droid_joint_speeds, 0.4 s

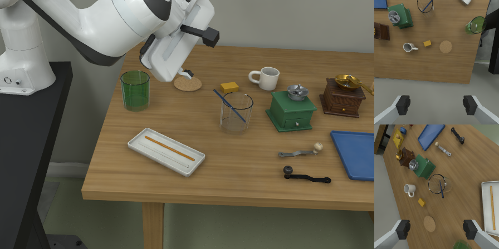R joints 24 3 7 132 -63 16 -43, 556 -25 223, 63 10 -77, -56 -63 -54, 80. L joints 5 -2 4 102 4 76 93, 616 259 405, 6 -7 -100, -99 9 -6, 80. Camera 434 -716 581, 12 78 -62, 99 -12 5

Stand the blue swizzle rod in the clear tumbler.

done
